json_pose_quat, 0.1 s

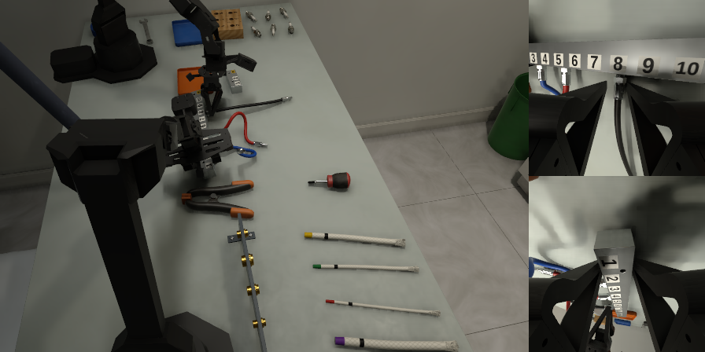R 212 -41 22, 22 38 -90, -98 13 -18, 30. L 267 125 30, -14 -37 -92, 15 91 -39, 23. Camera 151 -651 672, 20 62 -76, 95 -32 0
{"right": {"position": [0.212, -0.041, 0.022], "rotation": [0.214, -0.657, 0.719, 0.070], "gripper": 0.030}, "left": {"position": [0.267, 0.125, 0.030], "rotation": [0.054, -0.086, -0.975, 0.196], "gripper": 0.023}}

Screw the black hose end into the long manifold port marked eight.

{"right": {"rotation": [0.215, -0.658, 0.719, 0.070], "gripper": 0.026}, "left": {"position": [0.266, 0.124, 0.029], "rotation": [0.047, -0.060, -0.995, 0.057]}}
